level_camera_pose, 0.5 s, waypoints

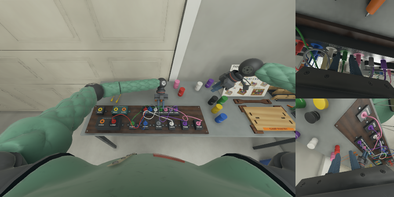R 443 514 448, -30 94 17, -51 0 -86, 27. L 109 750 438, 0 70 -71, 100 0 0, 27. Base. Head 0 54. Camera 815, 0 81 58, 100 0 0
R611629362470594517449500414027 L527688360500570429600500500027 B500500500 E500500

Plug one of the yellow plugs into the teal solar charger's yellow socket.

L523671366518581445595500532027
